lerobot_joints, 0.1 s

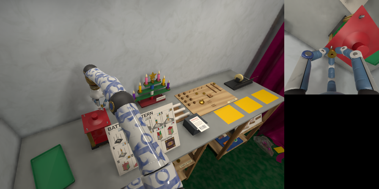R joints 0 65 20 36 -20 82 -87, 697 61 227, -1 -3 -100, -16 99 -3, 20, tips 0 -16 146, 16 10 146, -16 9 146. Torso joints 580. Base. Camera 16 113 857, 68 -34 -65, -45 -89 0
{"j1.pos": 0.0, "j2.pos": 64.8, "j3.pos": 20.0, "j4.pos": 36.2, "j5.pos": -19.7, "j6.pos": 81.8, "j7.pos": -87.1, "grip.pos": 14, "thumb_x.pos": 0.0, "thumb_y.pos": -16.2, "thumb_z.pos": 146.4, "index_x.pos": 16.3, "index_y.pos": 9.8, "index_z.pos": 146.4, "middle_x.pos": -16.4, "middle_y.pos": 9.0, "middle_z.pos": 146.1, "t1.pos": 580.3, "forward.pos": 0.0, "left.pos": 0.0, "turn_left.pos": 0.0}

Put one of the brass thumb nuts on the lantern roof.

{"j1.pos": 0.1, "j2.pos": 64.8, "j3.pos": 20.0, "j4.pos": 36.4, "j5.pos": -19.7, "j6.pos": 81.5, "j7.pos": -87.0, "grip.pos": 4, "thumb_x.pos": 0.0, "thumb_y.pos": -7.4, "thumb_z.pos": 142.3, "index_x.pos": 6.9, "index_y.pos": 3.1, "index_z.pos": 141.9, "middle_x.pos": -8.7, "middle_y.pos": 3.2, "middle_z.pos": 142.5, "t1.pos": 580.4, "forward.pos": 0.0, "left.pos": 0.0, "turn_left.pos": 0.0}
